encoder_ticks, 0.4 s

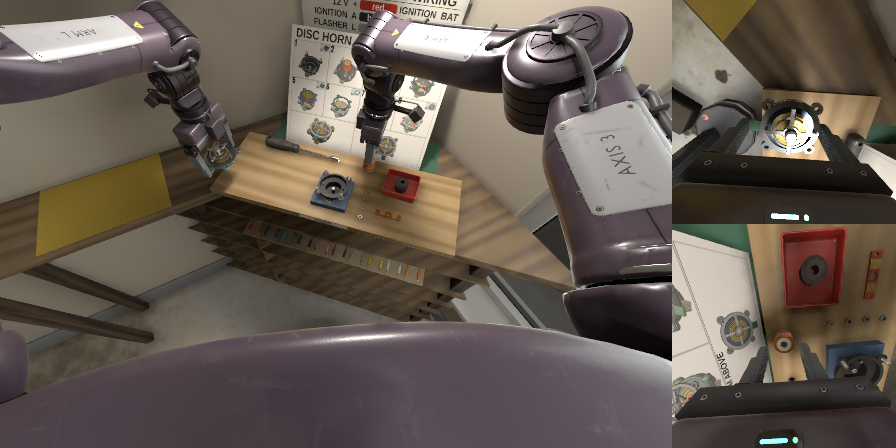R joints 99 10 -124 50 -70 27 67, 636 -147 79, 0 0 -100, -91 40 0, 46. L joints 107 22 -130 60 -68 30 14, 625 247 107, 0 0 -100, 91 -41 0, 98. Torso joints 756. Base. Camera 125 -5 590, 50 -5 -87, -9 -100 0
3179,2159,642,2621,1253,2355,2807,46,3267,2302,566,2734,1278,2389,2211,98,756,0,0,2048

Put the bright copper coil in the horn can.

3166,2156,640,2613,1261,2351,2806,46,3268,2302,566,2734,1278,2389,2211,93,756,0,0,2048
